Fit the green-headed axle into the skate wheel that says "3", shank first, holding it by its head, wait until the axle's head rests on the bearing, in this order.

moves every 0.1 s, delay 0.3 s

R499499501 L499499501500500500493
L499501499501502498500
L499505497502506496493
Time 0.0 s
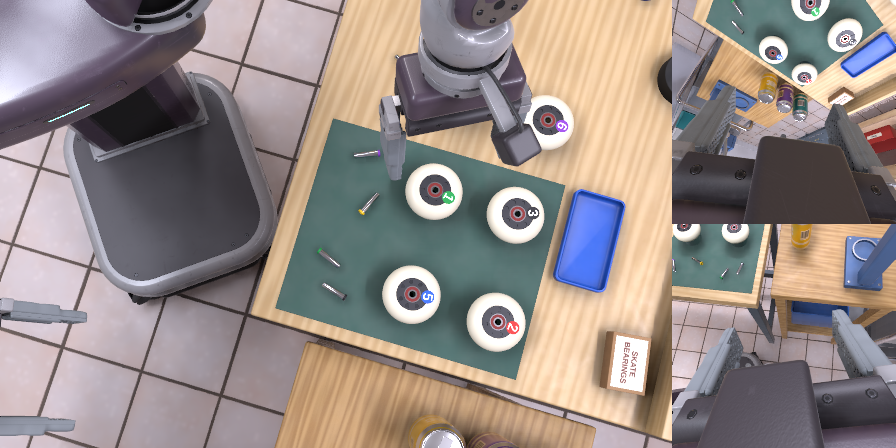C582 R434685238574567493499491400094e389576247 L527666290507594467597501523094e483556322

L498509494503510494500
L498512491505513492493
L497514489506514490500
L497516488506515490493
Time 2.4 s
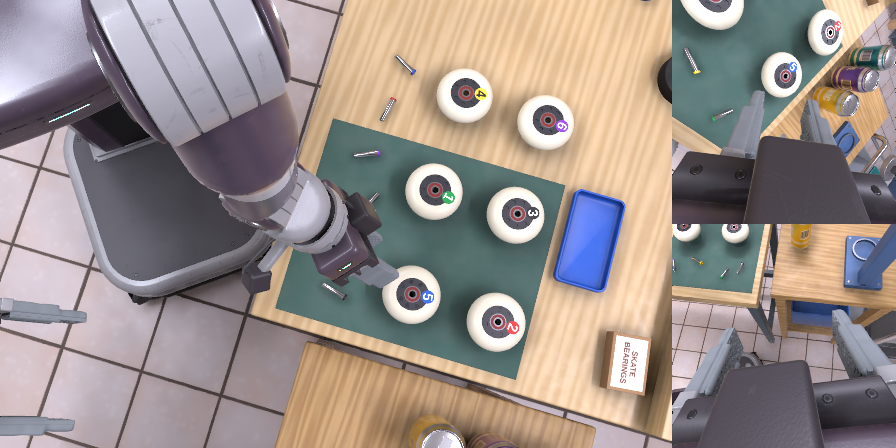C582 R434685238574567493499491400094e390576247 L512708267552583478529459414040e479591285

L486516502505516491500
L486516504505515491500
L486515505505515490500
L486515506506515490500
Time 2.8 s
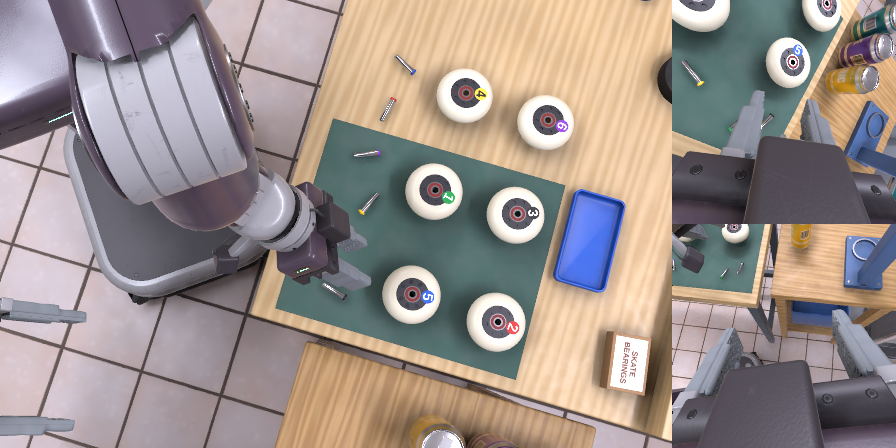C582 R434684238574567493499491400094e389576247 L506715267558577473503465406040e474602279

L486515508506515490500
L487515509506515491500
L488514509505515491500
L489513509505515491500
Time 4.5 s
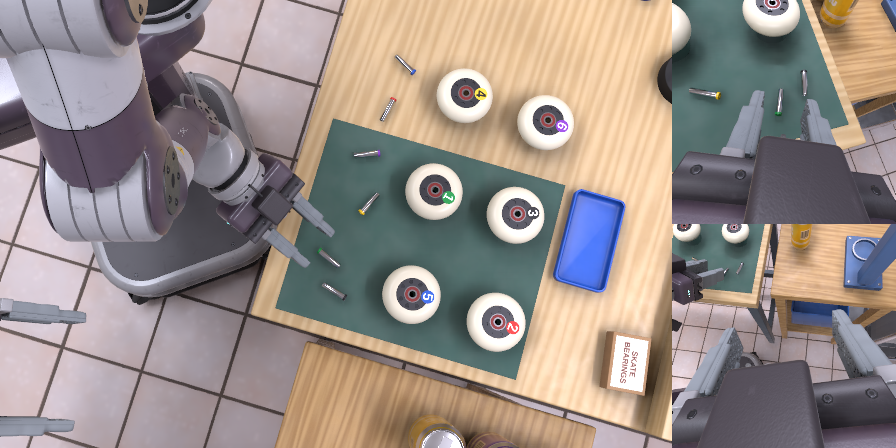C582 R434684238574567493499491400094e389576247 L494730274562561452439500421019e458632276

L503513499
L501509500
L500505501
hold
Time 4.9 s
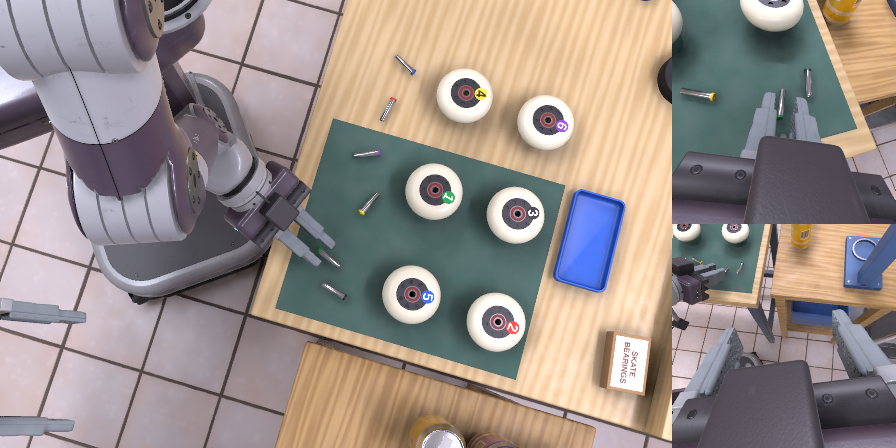C582 R434684238574567493499491400094e389576247 L497736272563561452439500421019e462637277

hold
L500499501500499500488
hold
L500499501500500500500
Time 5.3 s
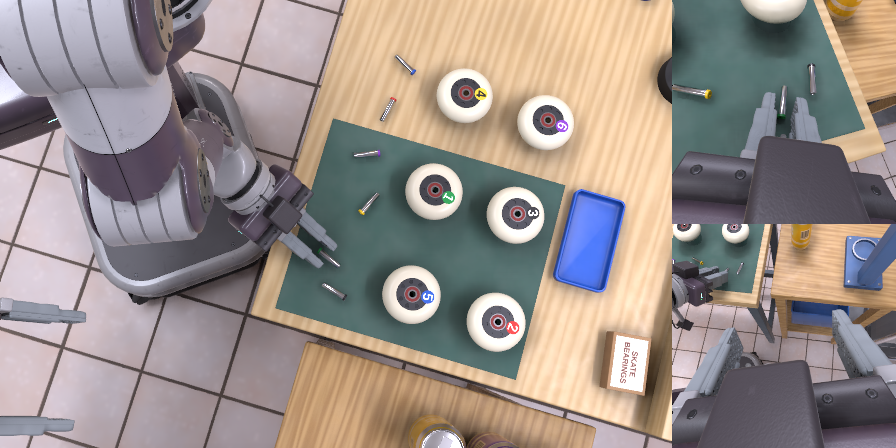C582 R434684238574567493499491400094e389576247 L497738272563561452439500421019e463639277

hold
hold
L499500501500500500497
L499500501500500500504
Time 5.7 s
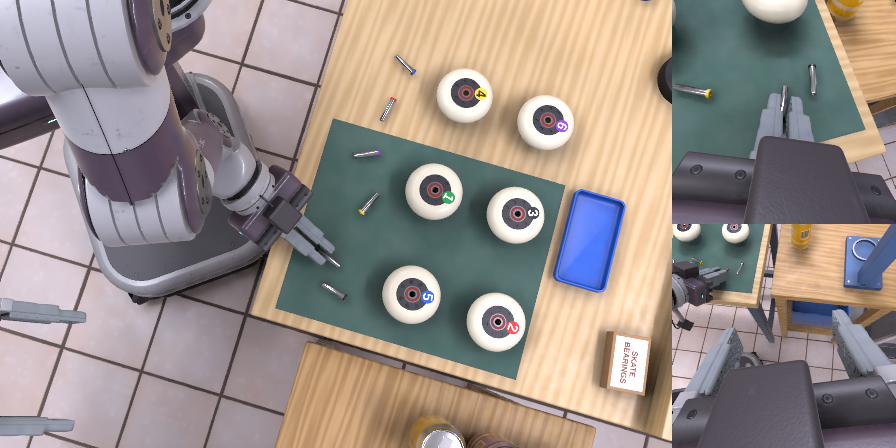C582 R434684238574567493499491400094e389576247 L497738272563561452439500420009e462639277

hold
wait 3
L500494501501496502500
L500489501501492504500
L501483501501487506500
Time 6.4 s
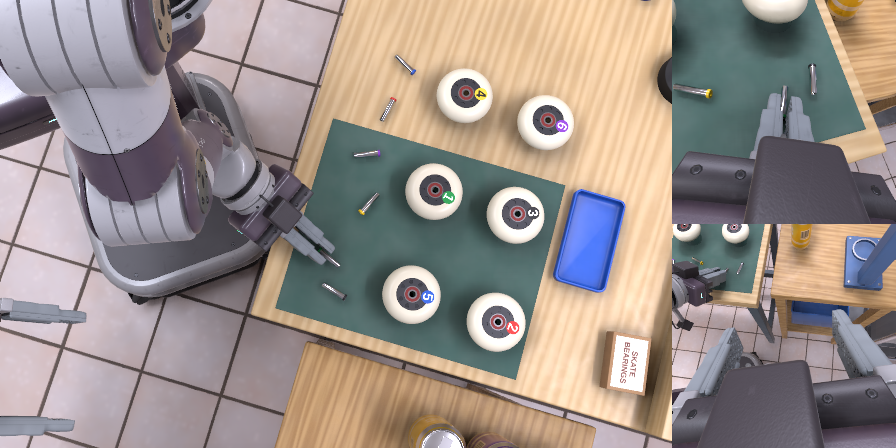C582 R434684238574567493499491400094e389576247 L497738272563561452439500420009e462639277

L502479502501484508500
L503476502501482509500
L505475503501482509500
L507475503501482510500
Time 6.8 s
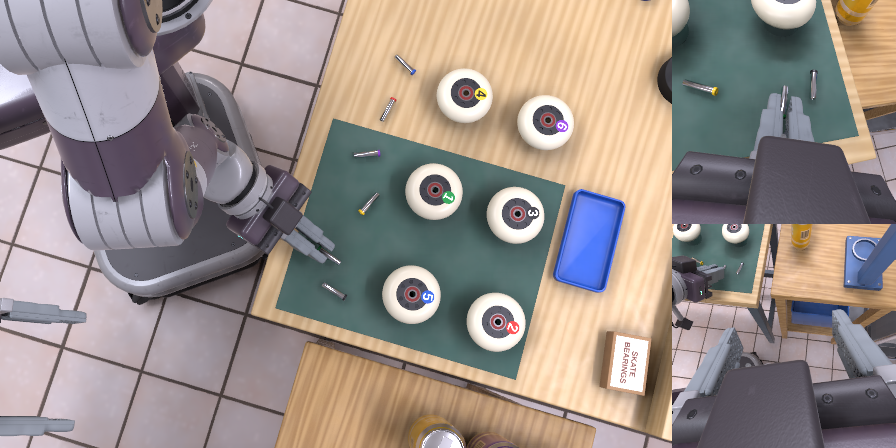C582 R434684238574567493499491400094e389576247 L497733273564567462451497413009e461627274

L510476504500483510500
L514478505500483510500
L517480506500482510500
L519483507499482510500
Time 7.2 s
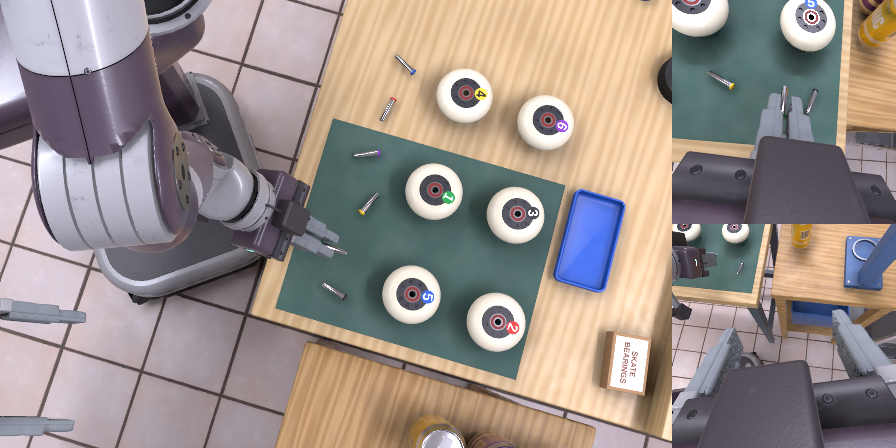C582 R434684238574567493499491400094e389576247 L499723274561577479476492403009e466609275

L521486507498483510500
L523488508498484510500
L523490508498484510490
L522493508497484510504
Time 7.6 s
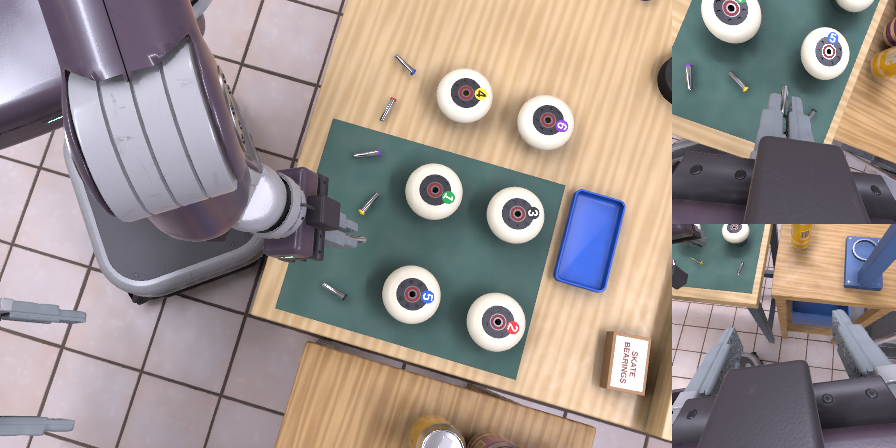C582 R434684238574567493499491400094e389576247 L507715277552585492503489401009e479596280

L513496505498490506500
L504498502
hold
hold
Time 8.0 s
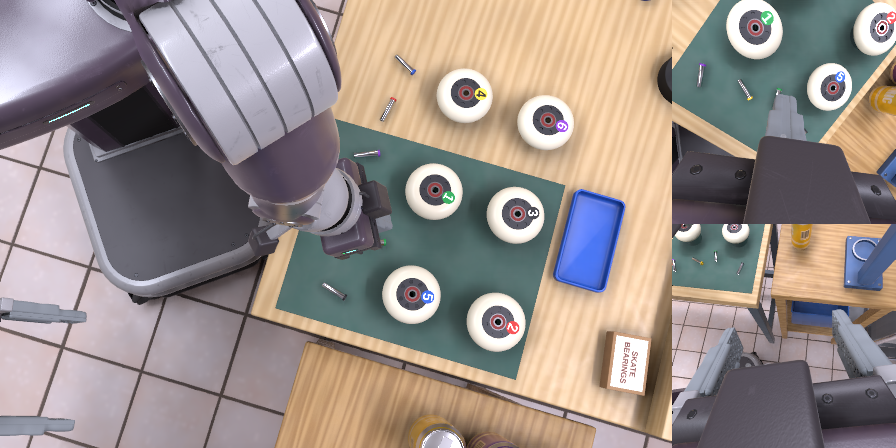C582 R434684238574567493499491400094e389576247 L516711280539592498527487405004e489590287

L501500499500501504506
L503502497500502509512
L505506496499503513500
L504511496499504516506
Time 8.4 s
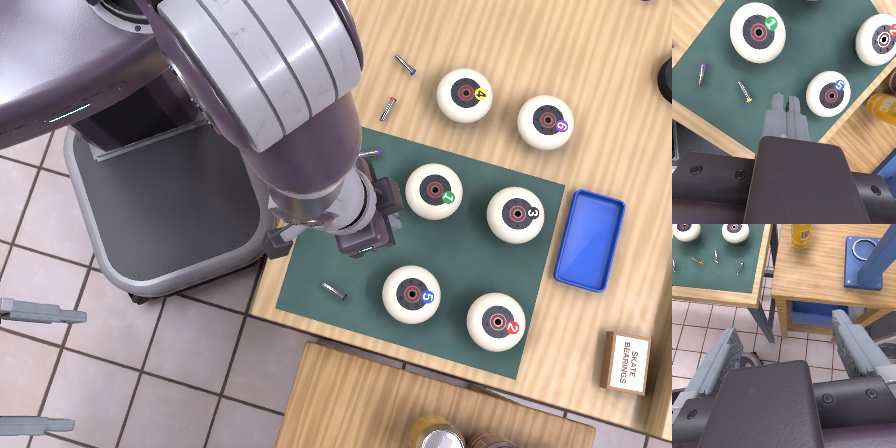C582 R434684238574567493499491400094e389576247 L516711280538592499527487405009e490589287

L503514497499505517500
L501515497499505517500
L499516498499505517500
L497517498499505517500
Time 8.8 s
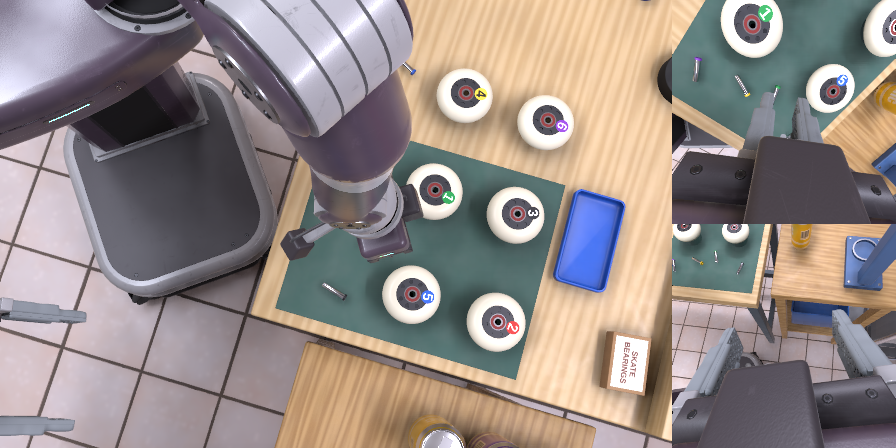C582 R434684238574567493499491400094e389576247 L519715278519598496525492403021e500591289

L497517499499504518500
L496516500499504518500
L496514501499505517500
L496512500499505517500
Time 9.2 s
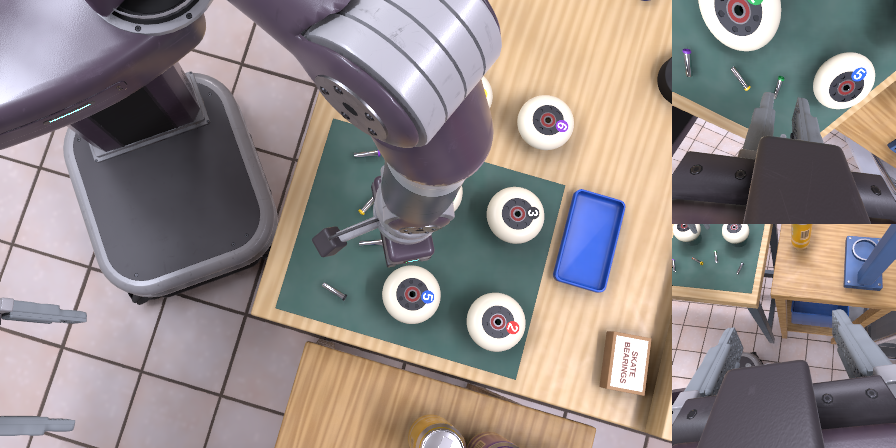C582 R434684238574567493499491400094e389576247 L518723277492600495519496402021e513599289

L495510500499504517500
L495508501500504516500
L496505501500504513500
L496502501499503510500
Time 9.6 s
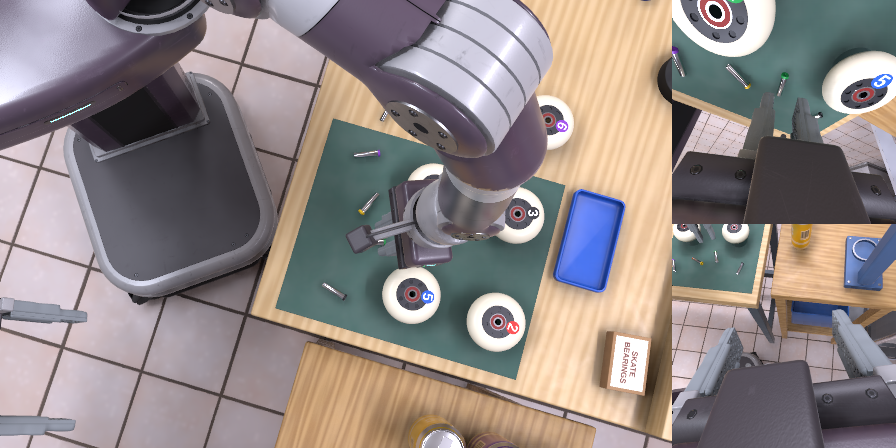C582 R434684238574567493499491400094e389576247 L517729277466594495512499401021e520610291

L497500501499501506500
hold
hold
hold
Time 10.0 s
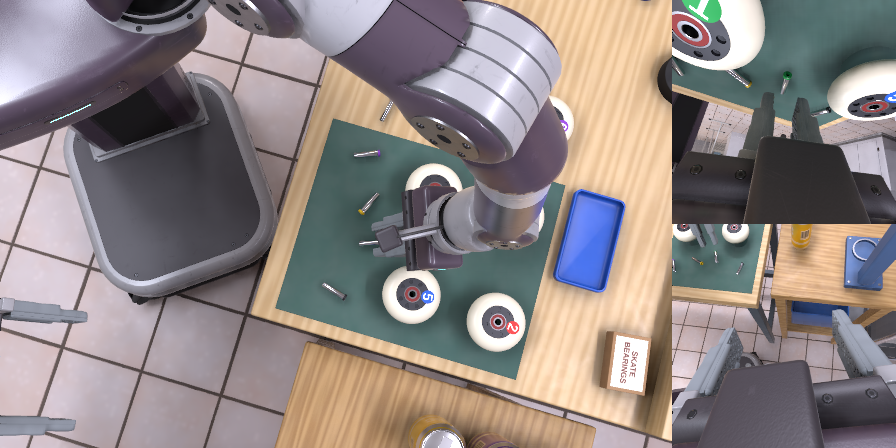C582 R435684238574567493499491400094e389576247 L516731277449586496507500400021e523618292

hold
hold
hold
L498498500
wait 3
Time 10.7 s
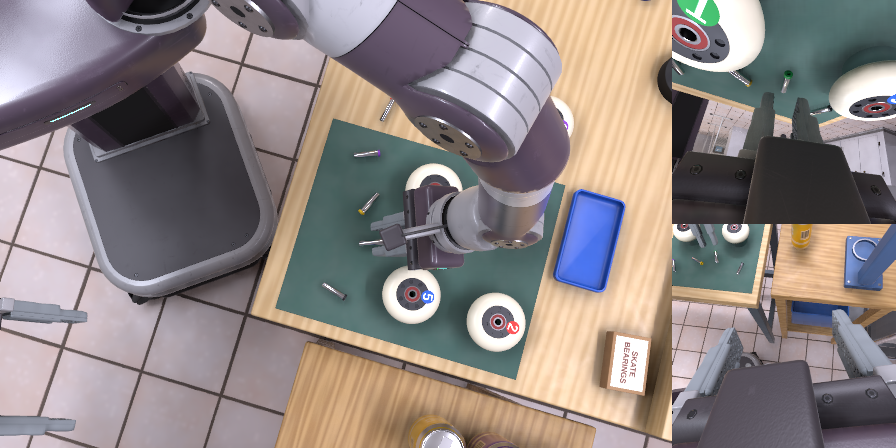C582 R434684238574567493499491400094e389576247 L516731277449586496508500400021e523618292

L498505501500500500497
L498510501
L498513501
L498513501
L498511501
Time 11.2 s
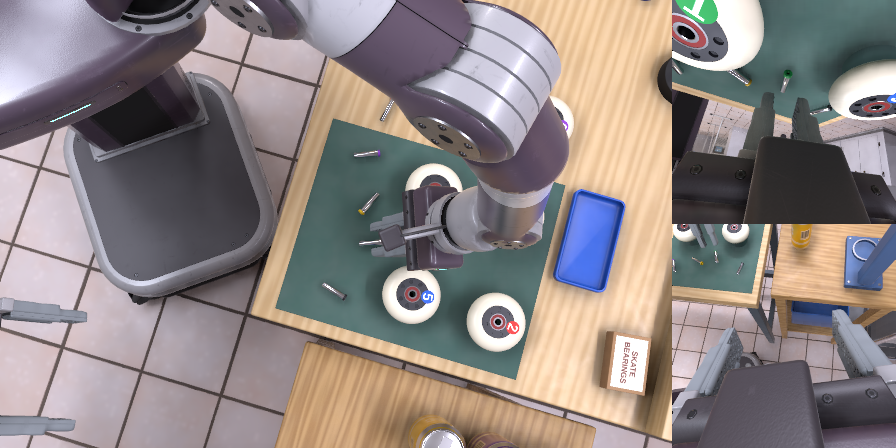C582 R434684238574567493499491400094e389576247 L515733277448586496507500400018e523620292

L499507500
hold
hold
L499499501500500499488
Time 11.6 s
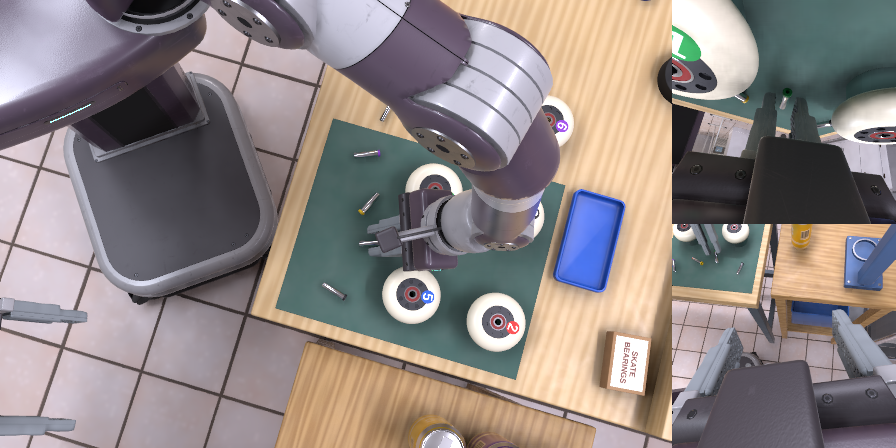C582 R434684238574567493499491400094e389576247 L515738277448585496507500400018e524625292

hold
hold
hold
hold
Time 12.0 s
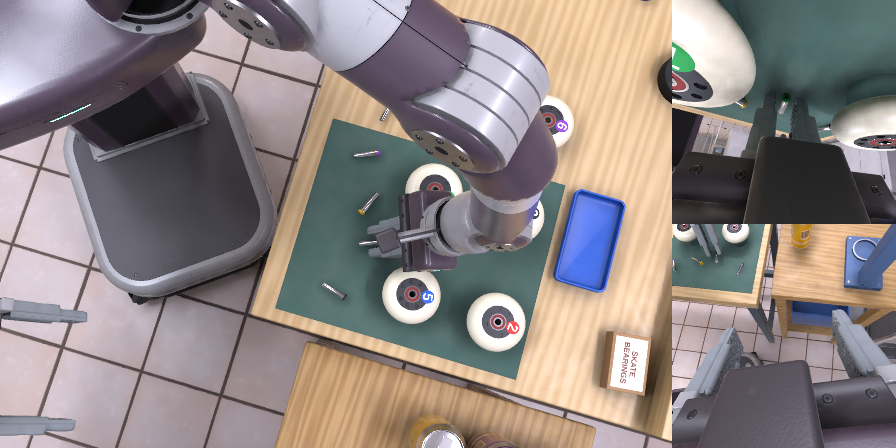C582 R434684238574567493499491400094e389576247 L515739277449586496507500400008e524625292

hold
L499493500500499496500
L499487500499499491500
L498481500499498486500
L498476501500497483500
L501472501500497482500
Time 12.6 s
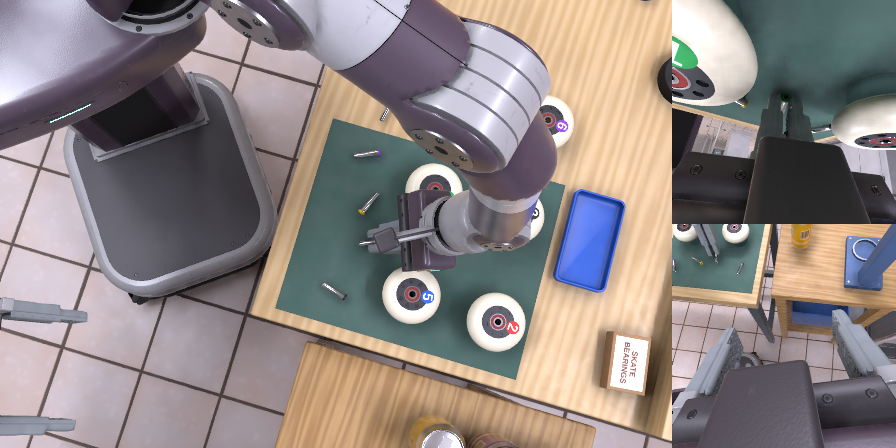C582 R435684238574567493499491400094e389576247 L515737277453588496508500400009e522620291

L503470501500498482500
L506471502501498482500
L510473503501498482500
L516476503501498482500
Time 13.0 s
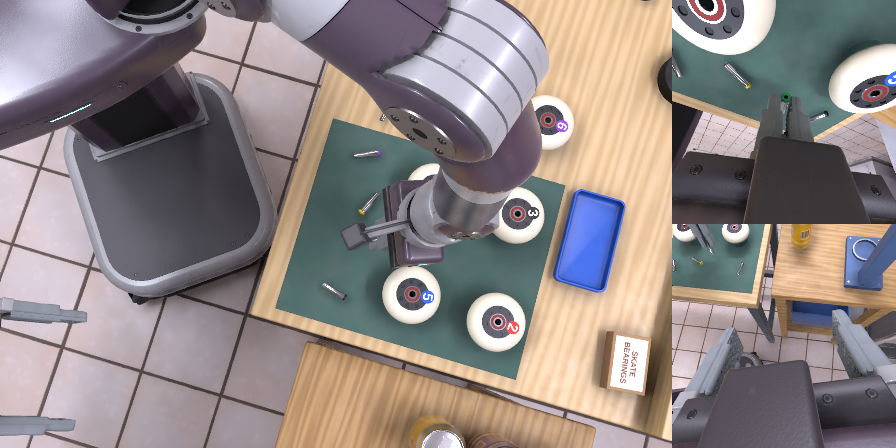C582 R434684238574567493499491400094e389576247 L515729277473596494512497401009e517606290

L521480504502498482500
L525485505502499482500
L527490506502499481500
L529494506503499481500
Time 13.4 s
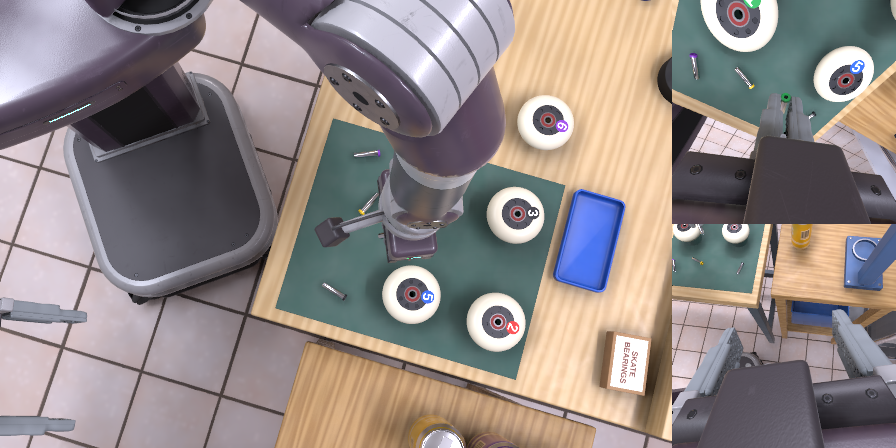C582 R434684238574567493499491400094e390576247 L520717278500600495514495401009e508592290

Re500500499 L531496506503499481500e498508496
L531499507503499481500
L531501507503499481500
L532504506503500481500
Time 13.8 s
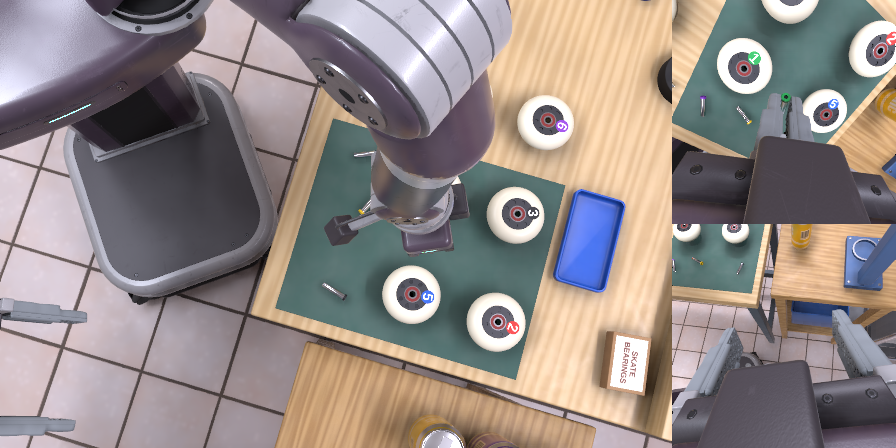C582 R434684238574567493499491400094e390576246 L534712281530595500514495401009e507589288

L531507506504500481500
L528509505504500481500
L524511504504501481500
L518512504504501481500
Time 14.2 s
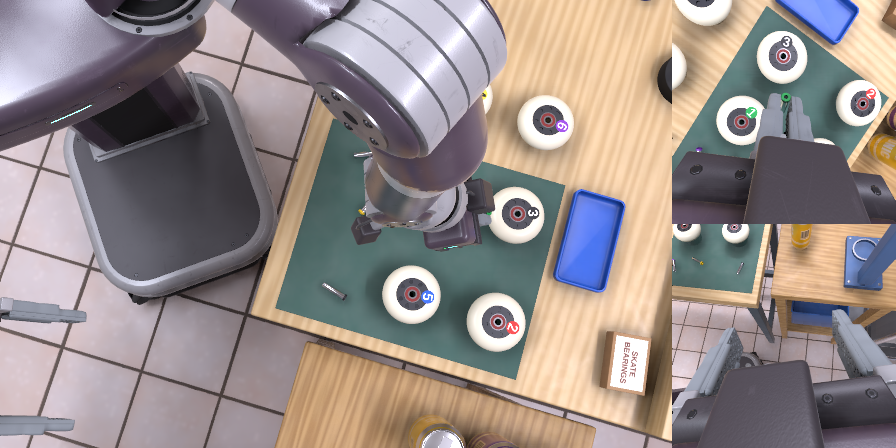C582 R434684238574567493499491400094e390576247 L548713284555583504514496401009e509598286

L513512503504501482500
L507511502503501485500
L502509501502501488500
L500505500501501493500
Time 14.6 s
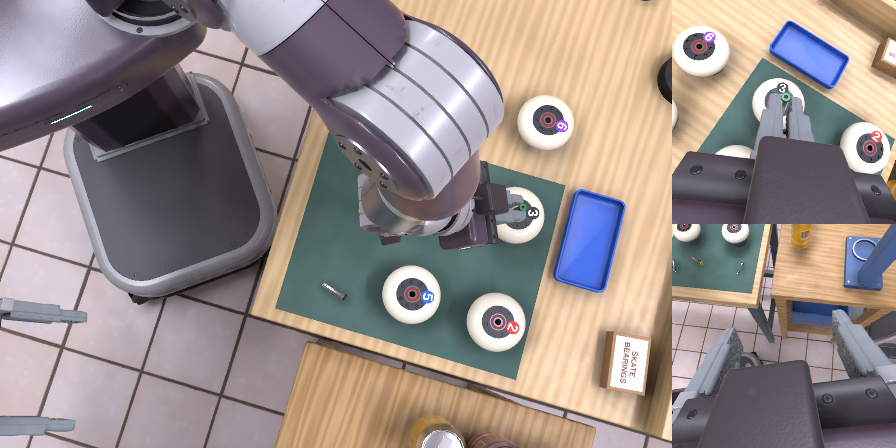C582 R434684238574567493499491400094e390576247 L558718286575565509513500401009e511613282

hold
hold
hold
hold
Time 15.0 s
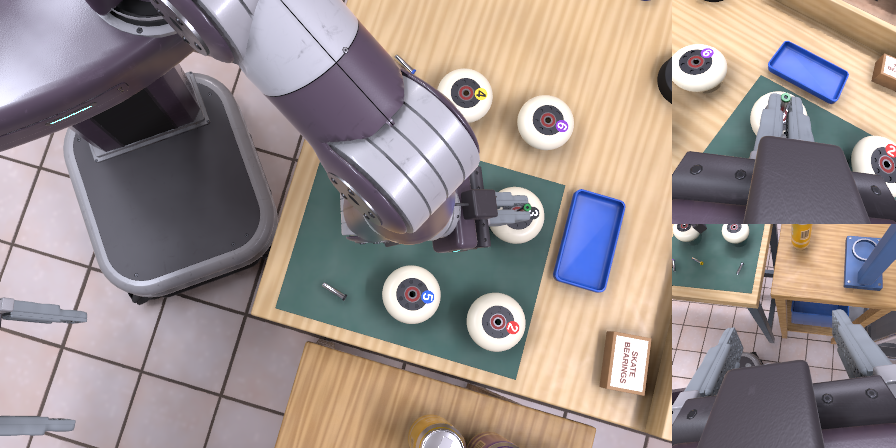C582 R434684238574567493499491400094e390576247 L559721286584554511512501401009e510621280

L499501501
L499503501
L500504501
L500503500
L499503500
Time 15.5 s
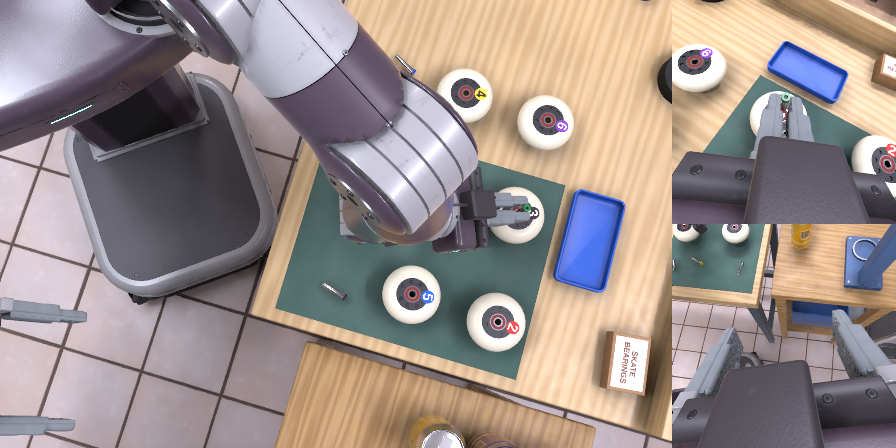C582 R434684238574567493499491400094e390576246 L559721286584554510512501401009e510622280

L499502501
L499502501
hold
L499501500
